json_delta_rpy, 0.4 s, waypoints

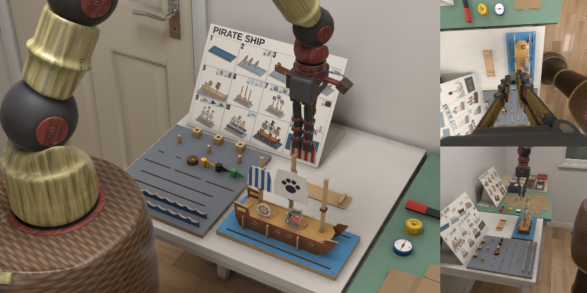R 582 -162 256, 0 1 -100, -98 -20 0, 15. Base. Camera -508 -922 1207, 59 55 -59, 67 -74 -2

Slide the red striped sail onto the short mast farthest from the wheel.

{"arm": {"position": {"x": -24.2, "y": -75.1, "z": 20.6}, "rotation": {"roll": -0.4, "pitch": 0.2, "yaw": 0.0}, "grip": 0.08}}
